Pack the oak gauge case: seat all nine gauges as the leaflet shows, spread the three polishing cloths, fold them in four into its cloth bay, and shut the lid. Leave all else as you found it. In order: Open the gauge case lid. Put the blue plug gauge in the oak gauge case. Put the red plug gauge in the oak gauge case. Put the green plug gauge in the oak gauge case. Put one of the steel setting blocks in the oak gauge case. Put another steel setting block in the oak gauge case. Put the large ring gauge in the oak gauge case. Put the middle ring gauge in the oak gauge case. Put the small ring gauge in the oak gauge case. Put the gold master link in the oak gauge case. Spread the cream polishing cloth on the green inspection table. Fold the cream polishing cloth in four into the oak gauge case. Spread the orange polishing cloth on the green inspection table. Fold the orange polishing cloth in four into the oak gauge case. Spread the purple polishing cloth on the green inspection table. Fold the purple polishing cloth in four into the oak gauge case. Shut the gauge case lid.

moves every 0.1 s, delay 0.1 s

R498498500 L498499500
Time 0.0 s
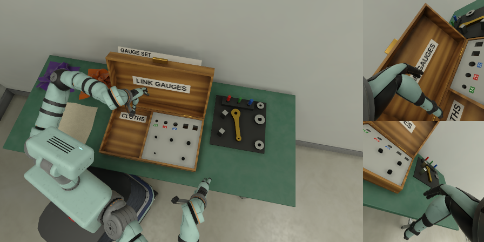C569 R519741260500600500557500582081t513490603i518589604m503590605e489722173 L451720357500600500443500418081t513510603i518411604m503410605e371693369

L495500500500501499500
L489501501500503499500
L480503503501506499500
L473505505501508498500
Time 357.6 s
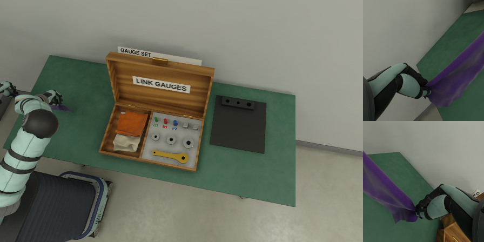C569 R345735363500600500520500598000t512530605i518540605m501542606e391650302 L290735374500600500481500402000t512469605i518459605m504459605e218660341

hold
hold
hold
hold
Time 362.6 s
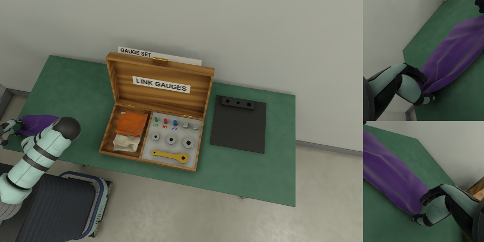C569 R339768329500600500520500598035t513516605i518563606m504563605e394681309 L282768338500600500481500402036t513485604i518437605m503436605e222684345

R499497495 L498498490
R499498496 L498498490
R499498496 L498497491
R499496496 L498496491
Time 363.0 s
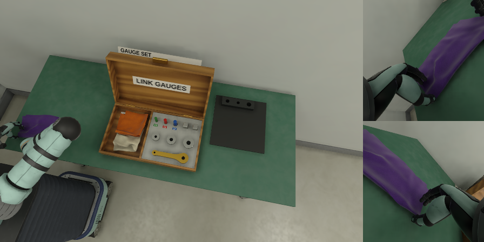C569 R338768327500600500520500598035t513516605i518563606m504563605e394681309 L282768334500600500481500402036t513485605i518436605m503436605e223686345

R499494497 L499495493
R499493497 L499494494
R499495498 L499495496
L500497499
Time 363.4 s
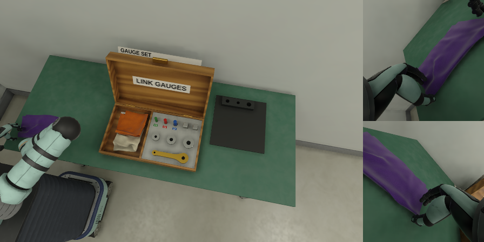C569 R338766326500600500520500598035t513516605i518563606m504563605e394680309 L281766332500600500481500402036t513485605i518436605m503436605e224685345

hold
hold
R500492499t500498500i500502500m500502500 L500492499t500503500i500498500m500497500
R500485499t500492500i500507500m500507500 L500486499500501500500t500508500i500492500m500492500
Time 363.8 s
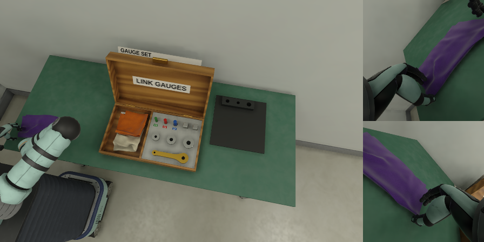C569 R338765326500600500520500598035t513516605i518563606m504563605e394680309 L281765332500600500481500402036t513485605i518436605m503436605e224685345

R499482501501498500500t500488500i500511500m500511500 L501484500500503500500t500514500i500487500m500487500
R498483503501495500500e503483496 L502485500500505500500t500513500i500487500m500488500
R497487506500490500500 L504488501501510500500i500492500
R495492509500487500500 L506492501501514500500e493490498
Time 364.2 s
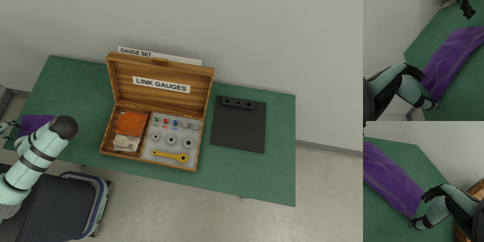C569 R337759327500600500514500599056t513505605i518573606m504573605e395674307 L282759332500600500474500403062t512498605i518423605m503423605e222680345

R495495510500485500500 L506495501500515500500e492490498
R495496511500484500500 L506496502500515500500
R495495511500484500500 L506496501500516500500
R494495510500484500500 L506495501500516500500
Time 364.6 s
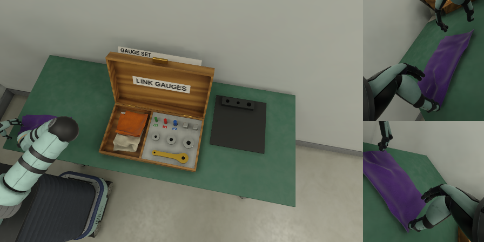C569 R335757332500600500491500600058t513504605i518574606m504574605e398670305 L285757333500600501453500412066t512501605i518421605m503421605e219676344

R494495510500484500500 L506495501500516500500
R495495511500485500500e501491497 L506495501500515500500
R495495511501485501500e498491499 L506495501499515499500
R495495511501484501500 L506496501499515499500
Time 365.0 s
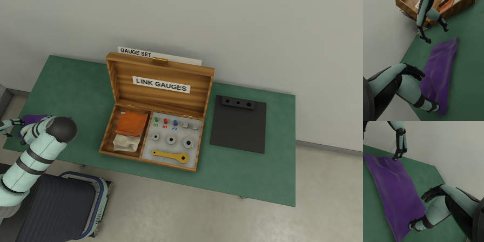C569 R333755338500600500468500595058t513504605i518574606m504574605e398667303 L288756334499600501433500426067t512501605i518421605m503421605e215673343

R495496510500484500500 L507496501500516500500
R494495510500485500500 L507495501500516500500
R495495511500485500500 L506495501500515500500e502488498
R495496510500485500500 L506495501500515500500e504488499
